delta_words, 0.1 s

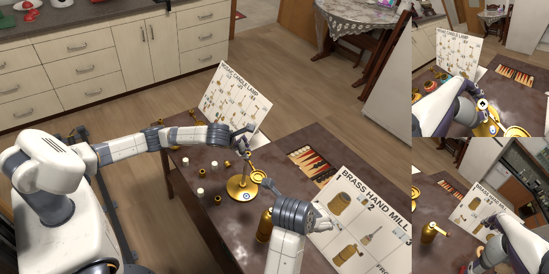R 265 733 354, 0 100 0, 87 0 49, 96, tips 15 -12 123, 21 106 124, 4 106 125, -13 107 122, -28 104 102. L 154 809 684, 47 87 -17, -12 -12 -98, 19, tips 16 -29 124, 23 -62 125, 6 -63 125, -10 -43 56, -22 -42 51. Base. Camera 1044, 0 72 69, 100 0 0

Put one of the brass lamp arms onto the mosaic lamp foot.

R right 0 L down 29 tipaway 0 close 15t503477492i498510497m500511495r500500500l501500500
